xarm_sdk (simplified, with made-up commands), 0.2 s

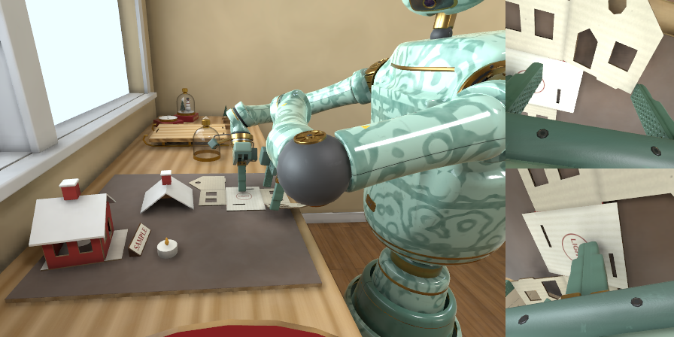R 488 -85 26, -7 50 -86, 12 -86 -50, 0. L 410 17 64, 15 -3 -99, -14 99 -5, 101. Base. Camera 445 644 382, 2 -93 -38, -100 -3 3
right.set_servo_cartesian([488.0, -85.4, 25.7, -149.8, -0.3, 8.0])
right.set_gripper_position(0)
left.set_servo_cartesian([409.8, 17.4, 64.4, -177.0, 8.2, -171.4])
left.set_gripper_position(778)
base.move(0.0, 0.0, 0.0)

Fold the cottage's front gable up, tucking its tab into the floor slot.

right.set_servo_cartesian([488.4, -85.1, 20.7, -150.0, -0.2, 7.9])
left.set_servo_cartesian([407.0, 19.0, 70.9, -176.6, 8.2, -171.4])
left.set_gripper_position(773)
base.move(0.0, -0.2, 0.0)
